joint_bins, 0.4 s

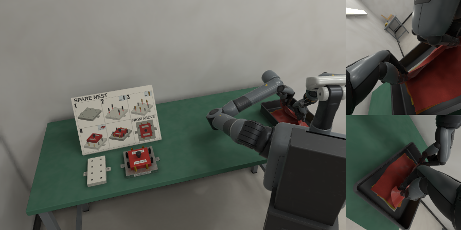R joints 115 48 -101 98 -80 56 -156, 493 30 912, -6 -29 -95, 70 67 -25, 0, tips 11 43 123, 24 49 124, 6 45 64, -14 43 57. L joints 45 53 -30 112 68 -70 0, 613 122 916, 14 -2 -99, -61 78 -10, 0, tips 15 -41 124, 24 -52 125, 6 -45 63, -14 -43 56. Torso joints 520. Base. Camera -802 129 1778, 73 36 -58, 41 -91 -6

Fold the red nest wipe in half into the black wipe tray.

134 118 125 134 112 125 138 0 128 128 128 128 128 128 128 128 128 128 128 128 112 134 136 136 131 137 124 0 128 128 128 128 128 128 128 128 128 128 128 128 128 128 128 128
